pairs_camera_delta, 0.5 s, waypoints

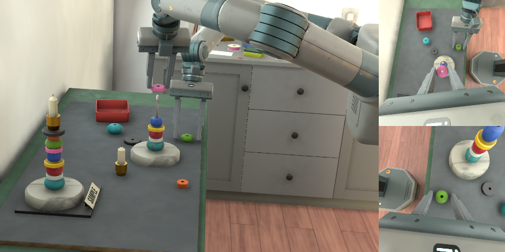R -6 30 1925, -9 100 -4, -99 -9 7, 59. L -83 -116 1691, -13 72 68, 98 -1 20, 38. Camera 743, 6 -93 -36

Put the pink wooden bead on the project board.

R: position x=-26 y=-53 z=-48 rotation rx=+0.1 ry=+0.0 rz=+0.1 grip=-3 | L: position x=-1 y=+116 z=-66 rotation rx=+0.0 ry=+0.1 rz=-0.1 grip=-6
